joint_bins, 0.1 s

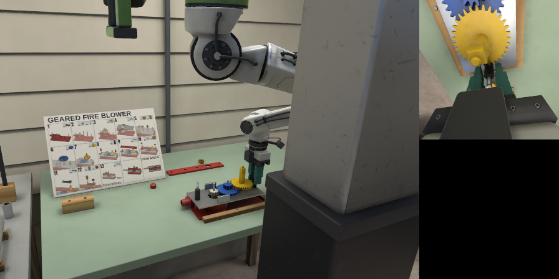R joints 111 79 -132 128 53 -66 -62, 528 -288 77, 0 0 -100, 100 2 0, 25. Torso joints 566. Base. Camera -366 351 609, 84 -42 -33, -43 -90 4

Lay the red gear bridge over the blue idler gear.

128 131 130 131 131 127 128 67 128 128 128 128
